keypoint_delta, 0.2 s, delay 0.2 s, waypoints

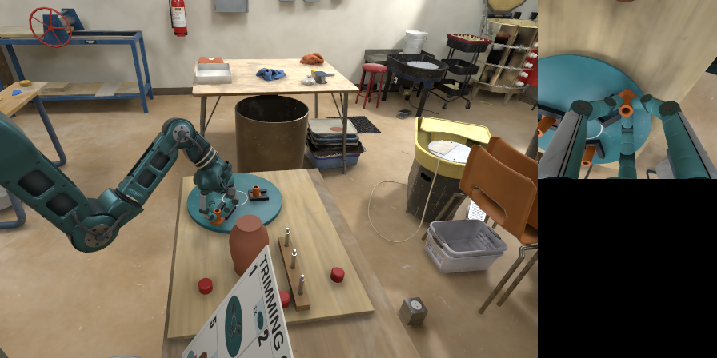R -121 553 660, 0 100 0, -100 0 -4, 14, tips 0 -16 152, 12 7 151, -13 7 151. Base. Camera 608, 2 56 83, 100 -3 0

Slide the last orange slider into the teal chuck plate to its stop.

R512501533487499501514499501t500511495i489490493m511491494 B500500500
